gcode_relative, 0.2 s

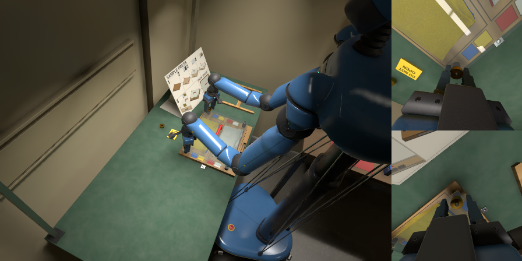R 587 -134 46, -1 0 -100, -21 -98 0, 45. L 492 196 44, 0 0 -100, -76 65 0, 29. Base. Camera 44 812 1069, 36 -55 -75, -77 -63 9

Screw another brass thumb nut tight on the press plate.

T2 G91 G1 X0.0 Y-0.2 Z-0.3 A0.0 B0.0 C-17.3 S22.5
